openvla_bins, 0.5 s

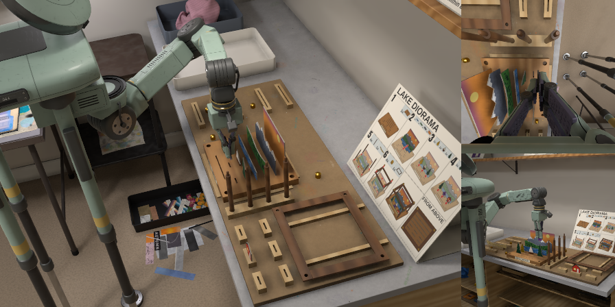R -4 -13 1501, 9 78 62, -96 23 -15, 2. Base. Camera 1126, -9 -77 -63

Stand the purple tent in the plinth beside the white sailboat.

125 124 216 129 130 128 0 128 128 128
